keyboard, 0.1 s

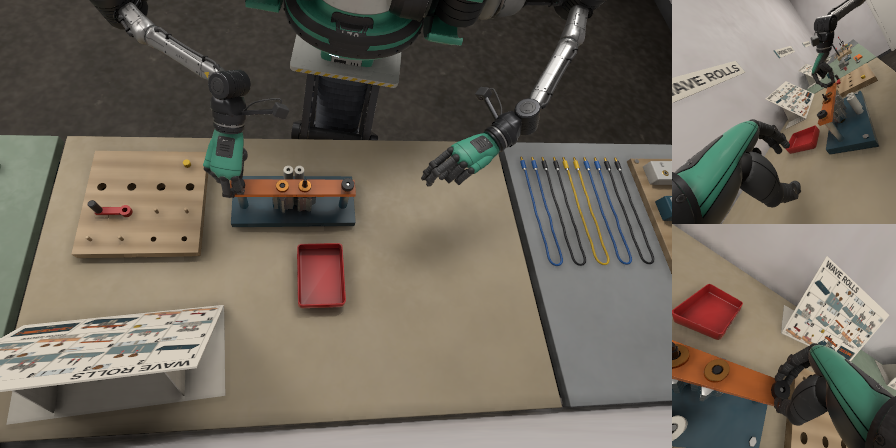R -145 786 435, 2 100 1, -17 1 -99, 20, tips 10 28 124, 24 61 125, 5 64 125, -10 43 56, -22 42 51. L 300 749 454, -42 87 -27, 74 50 46, 50, tips 15 -14 124, 24 -79 126, 6 -79 126, -10 -41 66, -22 -39 59. Base. Camera 924, 9 91 40, 100 -9 0

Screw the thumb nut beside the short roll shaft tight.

R> x15
